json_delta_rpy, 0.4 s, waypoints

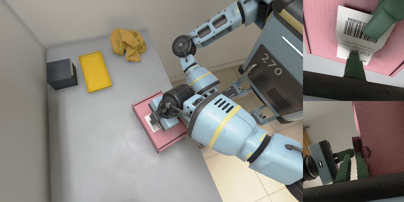R 494 -55 99, 98 -21 -1, -1 1 -100, 13. L 573 -56 91, 27 -7 -96, -14 98 -11, 0. Base. Camera 671 80 646, -20 -37 -91, -92 39 5

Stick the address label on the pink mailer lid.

{"right": {"position": {"x": -3.1, "y": 0.9, "z": -0.1}, "rotation": {"roll": 0.0, "pitch": 0.3, "yaw": 0.0}}, "left": {"position": {"x": 0.2, "y": 0.4, "z": -4.2}, "rotation": {"roll": 0.0, "pitch": 0.1, "yaw": 0.0}}, "base": {"forward": -0.1, "left": 0.1, "turn_left": 0.0}}
